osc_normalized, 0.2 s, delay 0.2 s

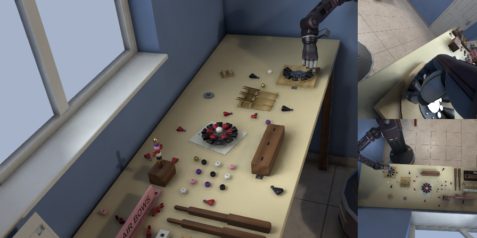R 384 -187 35, 0 1 -100, 9 100 1, 18, tips 12 18 105, 12 60 105, 6 37 60, -8 35 54, -18 34 49. Base. Camera 730 1578 1021, 13 -82 -55, -99 -6 -13

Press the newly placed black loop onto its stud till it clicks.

[0.054, -0.022, 0.075, -0.042, -0.002, -0.001, 0.55, 0.000, 0.000, 0.000, 0.001, -0.010, 0.000, 0.000, 0.000, 0.006, 0.000, -0.006, 0.006, -0.002, -0.006, 0.005, 0.000, 0.000, 0.000]
